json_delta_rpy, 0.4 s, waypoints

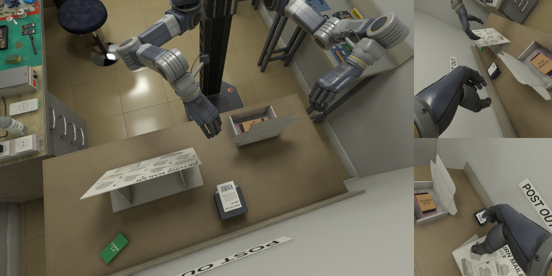R 570 -273 333, 0 0 -100, 85 53 0, 75, tips 15 2 125, 21 92 126, 4 92 125, -12 93 122, -27 94 108. L 644 101 400, 42 0 -91, 1 100 0, 30, tips 16 -24 125, 21 -69 125, 4 -69 126, -13 -70 121, -27 -72 109. Base. Camera 856 -381 983, -32 13 -94, 30 95 3

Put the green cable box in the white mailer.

{"right": {"position": {"x": 0.5, "y": 1.6, "z": 0.1}, "rotation": {"roll": -0.1, "pitch": 0.0, "yaw": 0.0}, "thumb": {"thumb_x": 0.1, "thumb_y": -0.3, "thumb_z": 0.0}, "index": {"index_x": 0.0, "index_y": 0.2, "index_z": 0.0}, "middle": {"middle_x": 0.2, "middle_y": 0.2, "middle_z": 0.0}, "ring": {"ring_x": 0.0, "ring_y": -0.2, "ring_z": 0.0}, "little": {"little_x": 0.0, "little_y": -0.1, "little_z": 0.2}}, "left": {"position": {"x": 0.5, "y": 1.6, "z": -0.4}, "thumb": {"thumb_x": 0.0, "thumb_y": 0.5, "thumb_z": 0.0}, "index": {"index_x": 0.2, "index_y": 0.3, "index_z": 0.0}, "middle": {"middle_x": 0.5, "middle_y": 0.3, "middle_z": -0.4}, "ring": {"ring_x": 0.1, "ring_y": 0.6, "ring_z": -0.1}, "little": {"little_x": -0.1, "little_y": 0.3, "little_z": 0.0}}, "base": {"forward": 15.8, "left": -32.7, "turn_left": 0.0}}
